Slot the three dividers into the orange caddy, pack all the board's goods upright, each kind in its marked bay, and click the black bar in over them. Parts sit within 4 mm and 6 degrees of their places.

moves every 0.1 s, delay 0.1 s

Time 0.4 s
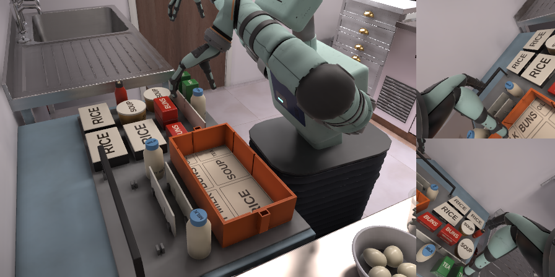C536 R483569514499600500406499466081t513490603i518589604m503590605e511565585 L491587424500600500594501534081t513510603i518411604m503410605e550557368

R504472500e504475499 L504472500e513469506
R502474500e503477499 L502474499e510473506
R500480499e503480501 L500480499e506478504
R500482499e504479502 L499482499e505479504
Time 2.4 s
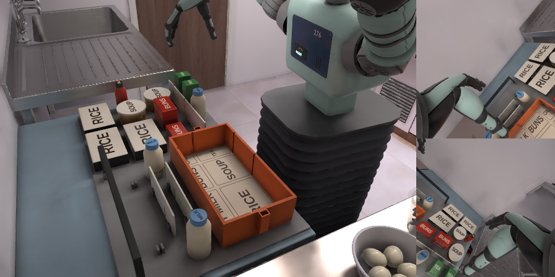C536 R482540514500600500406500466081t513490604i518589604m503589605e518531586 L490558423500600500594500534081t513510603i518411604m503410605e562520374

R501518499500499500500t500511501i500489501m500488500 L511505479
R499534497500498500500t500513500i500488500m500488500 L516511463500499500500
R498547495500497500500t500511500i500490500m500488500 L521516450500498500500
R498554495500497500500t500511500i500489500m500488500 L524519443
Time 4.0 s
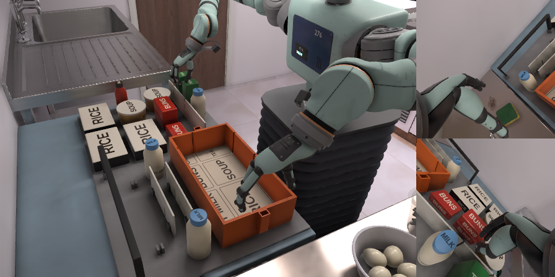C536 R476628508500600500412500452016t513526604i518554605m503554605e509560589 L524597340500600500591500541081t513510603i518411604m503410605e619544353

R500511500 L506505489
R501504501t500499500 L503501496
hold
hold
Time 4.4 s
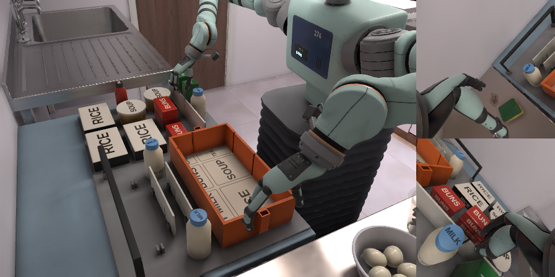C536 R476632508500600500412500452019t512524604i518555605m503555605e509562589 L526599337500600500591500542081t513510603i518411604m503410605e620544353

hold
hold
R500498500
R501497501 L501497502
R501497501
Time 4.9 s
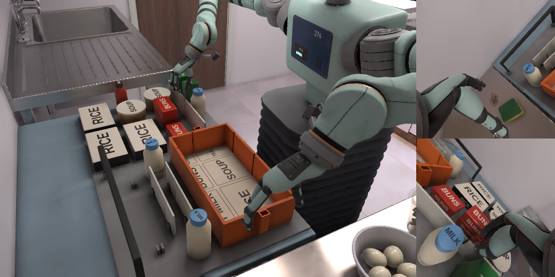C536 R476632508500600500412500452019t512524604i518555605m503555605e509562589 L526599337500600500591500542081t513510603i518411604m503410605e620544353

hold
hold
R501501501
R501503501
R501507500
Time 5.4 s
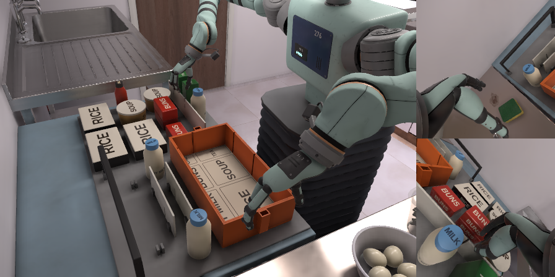C536 R476632508500600500412500452019t512524604i518555605m503555605e509562589 L526599337500600500591500542081t513510603i518411604m503410605e620544353

R500511500
R500513500
R501514501500501501500
R501514501
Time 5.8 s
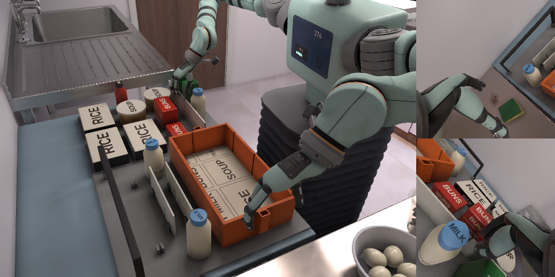C536 R476638508500600500412500452019t512524604i518555605m503555605e507566588 L526599337500600500591500542081t513510603i518411604m503410605e620544353

R501512501
R501509501
R501505500
hold
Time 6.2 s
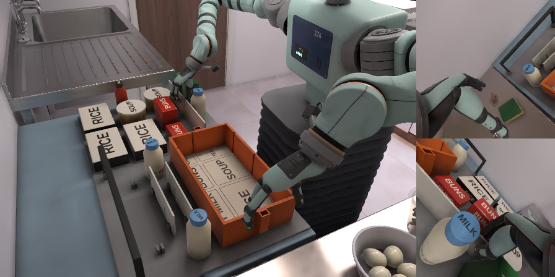C536 R476643508500600500412500452019t512524604i518555605m503555605e507569587 L526599337500600500591500542081t513510603i518411604m503410605e620544353

hold
hold
Rt500505500i500496500m500495500
hold
R500499501i500495500m500495500
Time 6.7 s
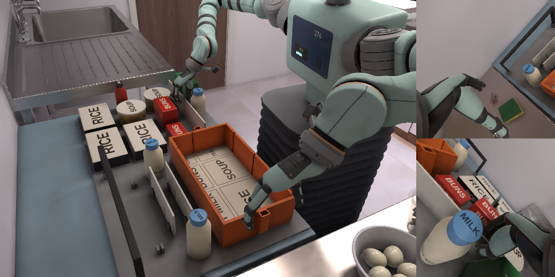C536 R476643508500600500412500452013t513527604i518552605m503552606e507570587 L526599337500600500591500542081t513510603i518411604m503410605e620544353

Rt500504500i500495500m500494500
Rt500504500i500495500m500495500
Rt500504500i500495500m500494500
Rt500504500i500495500m500495500
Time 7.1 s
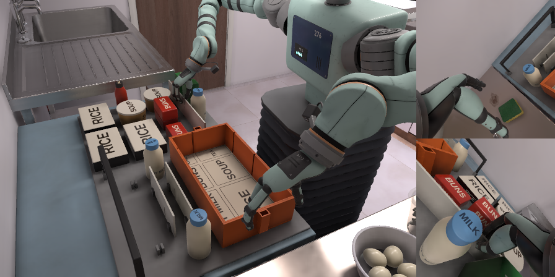C536 R476643508500600500412500452003t513531604i518547605m503546606e507570587 L526599337500600500591500542081t513510603i518411604m503410605e620544353

Ri500495500m500498500
Rt502517493i499489495m500494496
Rt505533480i498479487m501489492
Rt508543467i498472479m501484489
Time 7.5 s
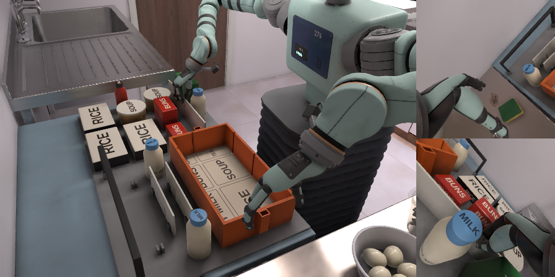C536 R476643508500600500412500452000t513533604i518544605m503544605e507570587 L526599337500600500591500542081t513510603i518411604m503410605e620544353

Rt507540469i498473480m502485490
R501496500t507540470i498471480m502484490
R501491500t506539471m501483490
R501483501
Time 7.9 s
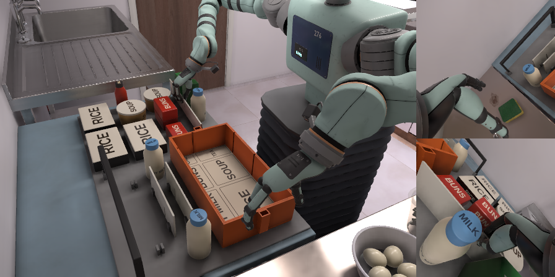C536 R476642508500600500412500452000t514535603i517545605m503544605e507569587 L526599337500600500591500542081t513510603i518411604m503410605e620544353

R501476501
R501471500
R501466500
R501463498
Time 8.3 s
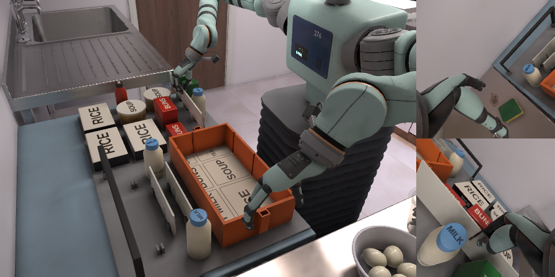C536 R476630508499600500412499452000t513535603i517545605m504544605e509561589 L526599337500600500591500542081t513510603i518411604m503410605e620544353

R503464494
R505469486
R508475478e486493485 Le499500499
R510481469499500501500e477497475
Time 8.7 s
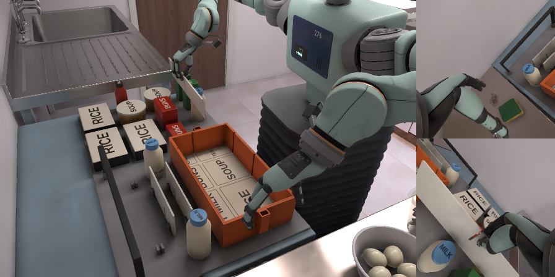C536 R478617502500600500412500452000t514535603i517545605m504544605e507556586 L526599337500600500591500542081t513510603i518411604m503410605e620544353

R512487460
R514492454
R516495451499500501500
R517496450
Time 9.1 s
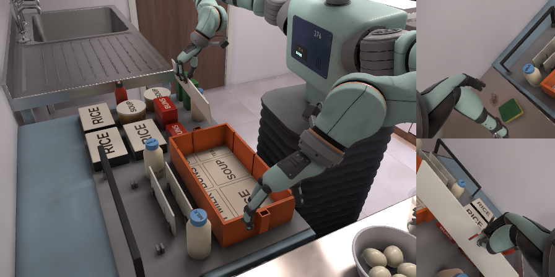C536 R483613482498600499412498453000t514535603i517545605m504544605e492558567 L526599337500600500591500542081t513510603i518411604m503410605e620544353

R517497450499499502500
R517498450
R517499450498500501500
R516501450498500501500
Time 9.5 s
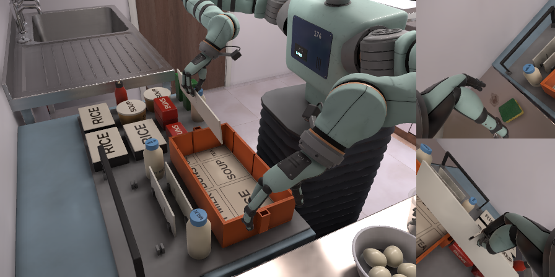C536 R490613459496600498412496452000t514535603i517545605m504544605e485560540 L526599337500600500591500542081t513510603i518411604m503410605e620544353

R516502450499500502500
R516503451
R516503451498500501500
R515503452
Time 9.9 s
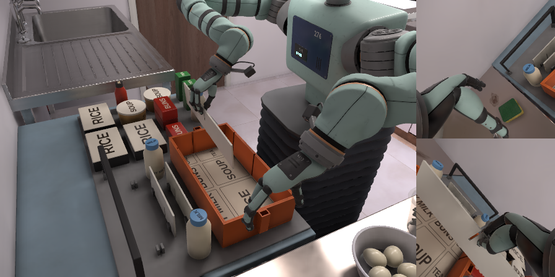C536 R497615436494600498412494453000t514535603i517545605m504544605e486561515 L526599337500600500591500542081t513510603i518411604m503410605e620544353

R514504455498500501500
R512503462t505538472m501483489
R510502470498499501500
R507501478
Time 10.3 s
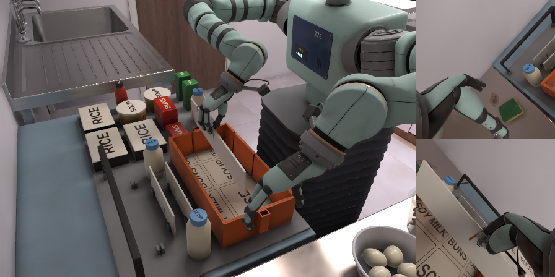C536 R502617418493600497412493452000t513535603i517545605m503544605e493563497 L526599337500600500591500542081t513510603i518411604m503410605e620544353

R504500487
R502499494499500501500
hold
R501498501499500500500
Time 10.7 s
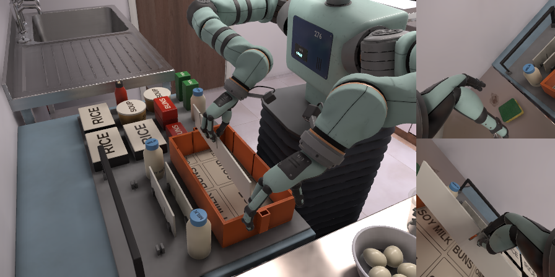C536 R503618414492600496412491452000t513535603i517545605m503544605e495564494 L526599337500600500591500542081t513510603i518411604m503410605e620544353

hold
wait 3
R500498502
hold
R501498502
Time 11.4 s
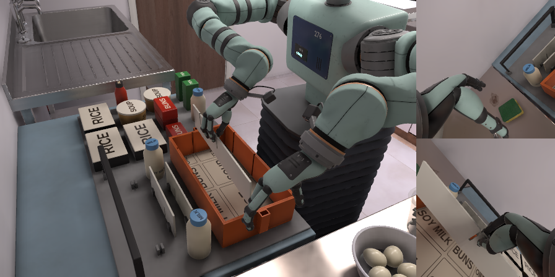C536 R503618414493600496412491452000t513535603i517545605m503544605e494564494 L526599337500600500591500542081t513510603i518411604m503410605e620544353

hold
hold
R501500502499499501500
R501501502498499502500
R501503502497498503500
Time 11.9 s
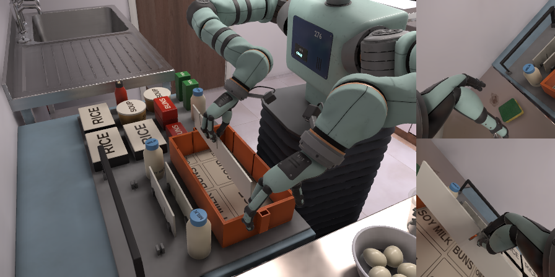C536 R503618414491599494413490452000t513535603i517545605m503544605e494565494 L526599337500600500591500542081t513510603i518411604m503410605e620544353

R501505502497497504500
R501504502497497503500t505538472i498470480m502482488
R501502502497498502500
R501501502
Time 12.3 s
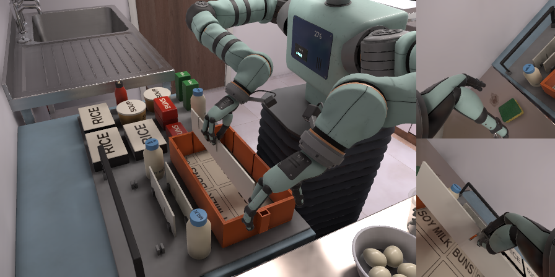C536 R503621414487599490416483449000t513535603i517545605m503544605e494567496 L526599337500600500591500542081t513510603i518411604m503410605e620544353

hold
R501500501
R500501501
R500500501500499500500
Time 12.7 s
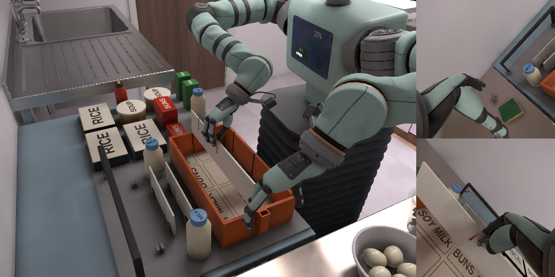C536 R503622414487599489416483449000t513535603i517545605m503544605e494568496 L526599337500600500591500542081t513510603i518411604m503410605e620544353

R499499501
R499498501500499500500
Rt504538473
R501499502
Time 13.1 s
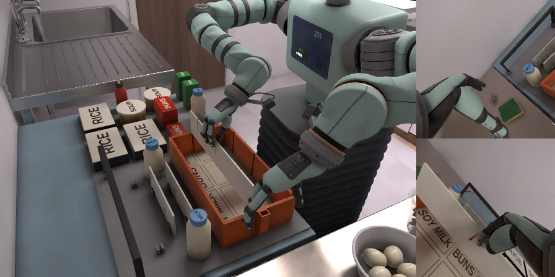C536 R503622414487599490416483448000t513535603i517545605m503544605e493568496 L526599337500600500591500542081t513510603i518411604m503410605e620544353

R502499502500501500500
R503499502
R503498502499501500500
R503498503499502500500
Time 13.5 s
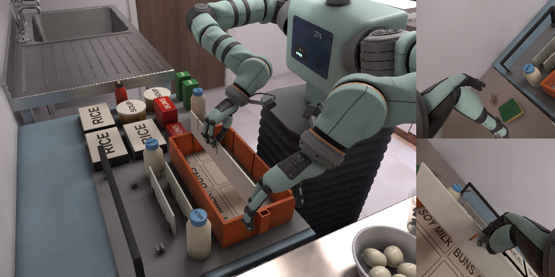C536 R504622414487599489416483449000t513535603i517545605m503544605e494568496 L526599337500600500591500542081t513510603i518411604m503410605e620544353

R502499503
R501499501500500500500
R499499500500499500500
R498499500500499500500
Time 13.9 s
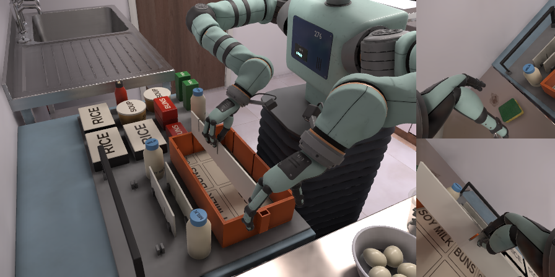C536 R504622414487599489416483449000t513535603i517545605m503544605e494569496 L526599337500600500591500542081t513510603i518411604m503410605e620544353

R499498501500499500500
hold
R502499502
hold
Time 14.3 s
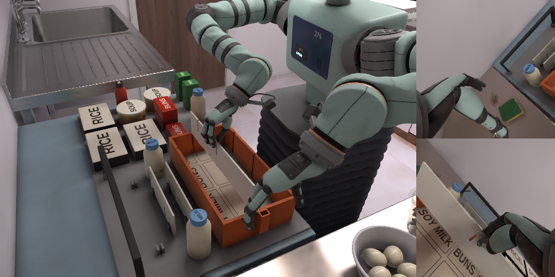C536 R503623414487599489416483449000t513535603i517545605m503544605e493569496 L526599337500600500591500542081t513510603i518411604m503410605e620544353

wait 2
R500498502
R500498502500501501500
R500498502
R500499501
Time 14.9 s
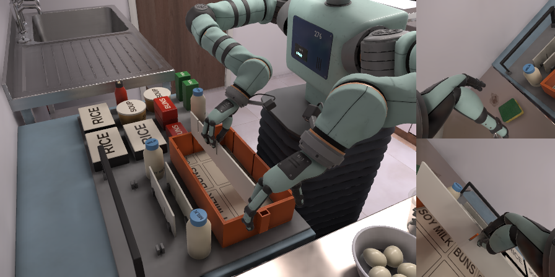C536 R503623414486598490416483449000t513535603i517545605m503544605e494569496 L526599337500600500591500542081t513510603i518411604m503410605e620544353

hold
R501499502
R502499503
R503499503
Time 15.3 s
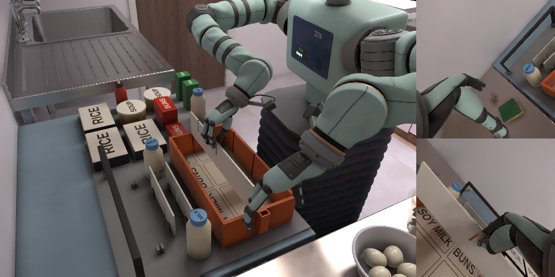C536 R503623414486598490416483449000t513535603i517545605m503544605e494569496 L526599337500600500591500542081t513510603i518411604m503410605e620544353

R502499501501500500500
R499499500
R498499500
R499499500
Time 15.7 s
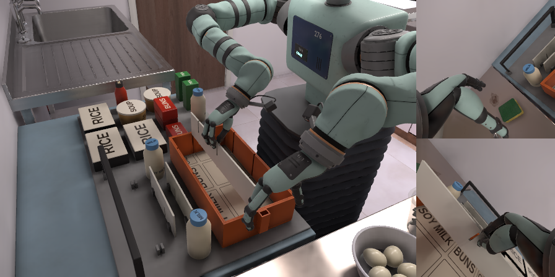C536 R503623414486599491416483449000t513535603i517545605m503544605e494569495 L526599337500600500591500542081t513510603i518411604m503410605e620544353

R501499501500500501500
R502499502
R503499502
R502499502501500500500t504537474
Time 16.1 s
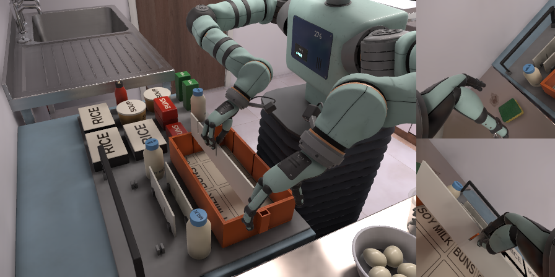C536 R503624414485598491416483449000t513535603i517545605m503544605e494569495 L526599337500600500591500542081t513510603i518411604m503410605e620544353

hold
R500498501
hold
hold
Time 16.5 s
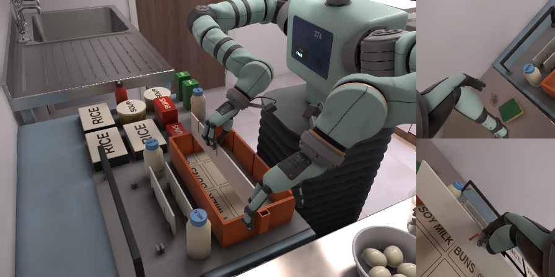C536 R503624414485599492416483449000t513535603i517545605m503544605e494569495 L526599337500600500591500542081t513510603i518411604m503410605e620544353

R501500501500500501500
R501501501
R501504501
R501508501
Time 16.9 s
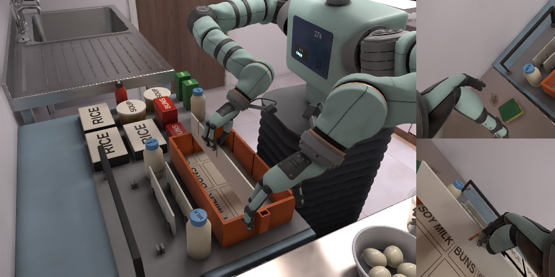C536 R504626414485599492416483449000t513535603i517545605m503544605e495570494 L526599337500600500591500542081t513510603i518411604m503410605e620544353

R500512501
R501515502
R501516502
R501515501
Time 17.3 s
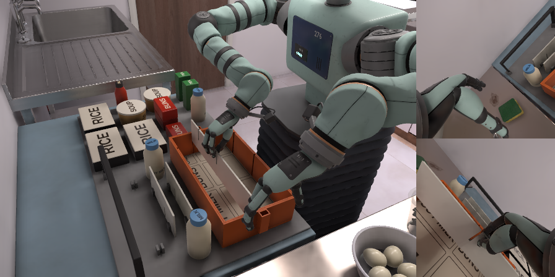C536 R503633414485598492416483449000t513535603i517545605m503544605e495575494 L526599337500600500591500542081t513510603i518411604m503410605e620544353

R501515501
R501515502
R501514502
R500511501
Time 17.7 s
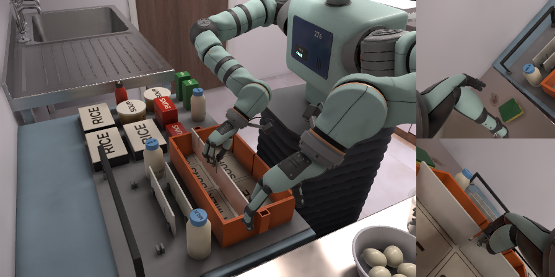C536 R504640414485598492416483449000t513535603i517545605m503544605e496580493 L526599337500600500591500542081t513510603i518411604m503410605e620544353

R501507501
R501504502t503537474i497470479m502481487
hold
hold
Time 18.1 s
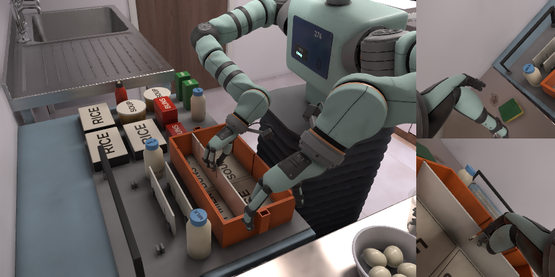C536 R504642414484598492416483449000t513535603i518545605m503544605e497581493 L526599337500600500591500542081t513510603i518411604m503410605e620544353

R500500501501500500500
hold
R500500502500500500500
Rt501530483i498476486m501485491 Lt500498501i500502501m500503500
Rt500511496i499491497m501495498 Lt500492501i500508501m500508500
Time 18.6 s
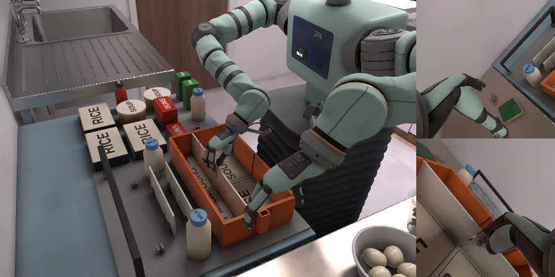C536 R504642414484598492416483449000t513535603i518545605m503544605e497581493 L526599337500600500591500542081t513510603i518411604m503411605e620544353

R500501501t500499500i500501500m500501500 Lt500489501i500511501m500512500
Rt500499500i500501500 Lt500488500i500512500m500512500
R501500502t500499499i500502499m499502499 Lt500488500i500511500m500512500
Rt500499499i500502499m500502499 Lt500488500i500511500m500512500
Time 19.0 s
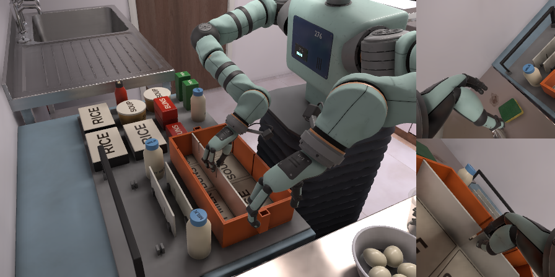C536 R504643414484599493416483449002t513532604i518547605m503546605e497582493 L526599337500600500591500542059t513496604i518426605m503425605e620544353

R500497501t500495500i500505500m500507500 Lt500486500i500512500m500512500
Rt500490501i500509500m500509500 Lt500487500i500511500m500512500
R501496502t500492501i500507500 L500498503t500489500i500512500m500512500
R501495502t500496501i500504500 L495500508t500492500i500506500m500505500
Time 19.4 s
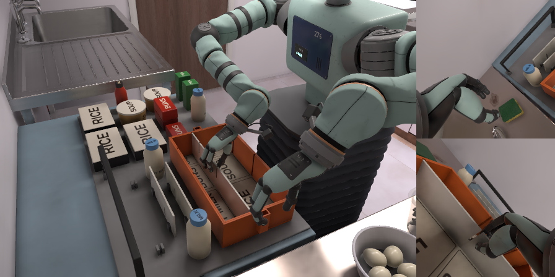C536 R504642414484599493416483449017t513525604i518554605m503554605e497581493 L526599337500600500591500542030t513482605i518440606m504440605e620544353

R500494501e500494499 L487503514t500497500i500505500m500505500
R500488502 L475509525i500502500m500501500
R499482504 L465513535500501500500t501492498i500508498m500505499
R496479510500501500500 L459516540t500498500i500501500m500501500e453506492
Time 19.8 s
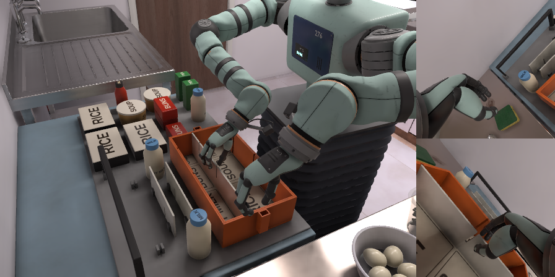C536 R503638415484599493416483449019t513524605i518556605m503555605e496578494 L515603347500600500591500541020t513477604i518445605m504444605e609545350

R493476518500502499500 L457518543500501501500t500492498i500505499m500503499e447505496
R489475529501503498500 L457519543500501501500t499502501i500497501m500499501
R485475539501503498500 L458521543500501501500m500499500
R481474547501504498500 L459523542
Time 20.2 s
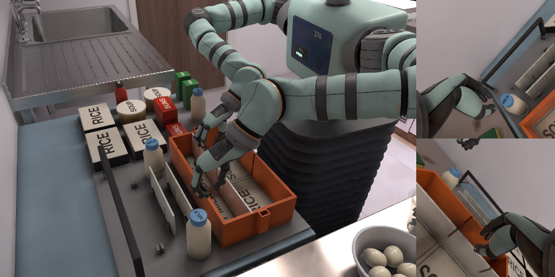C536 R498627426486599493414485452019t513524605i518555605m503555605e489570505 L496613365500600500592500540017t513474604i518446605m504445605e585549350

R479475553502505498500e485476549 L460525541500501501500t500502500i500499500
R478475556502505497500e489476554 L461526539
R477475556502505497500e493478559 L464526537500501501500
R477477556502505497500 L470523531
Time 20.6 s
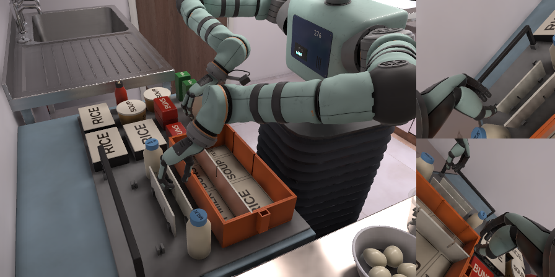C536 R488617450490599495410489458019t513524605i518555605m503555605e484561529 L479625382501600501592499539019t512476604i518445605m504444605e563556357

R476478557502505497500 L476517524499501501500
R477480558502505497500 L485511516
R477481558502505497500 L492506510
R476482558502505497500 L497502505
